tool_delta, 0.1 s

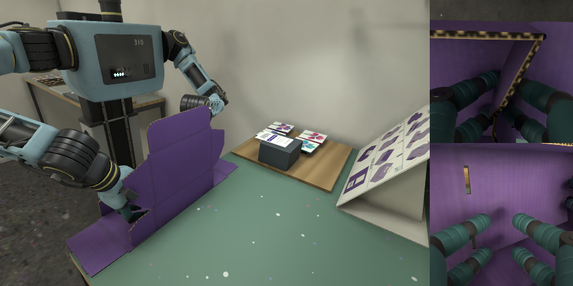R -154 369 396, 35 84 42, 52 -54 66, 19, tips 18 -17 131, 19 18 131, -19 18 131, -19 -17 131. L -56 399 546, -4 100 -5, 62 7 78, 0, tips 18 6 130, 19 -9 131, -19 -7 130, -19 8 130. Base. Camera 416, 1 45 89, 100 -3 0

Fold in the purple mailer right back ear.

R501441454497501500501t500500500i500500500m500500500r500499500 L501499514500501500500t501496499i500510496m500508497r500490497 B500500500
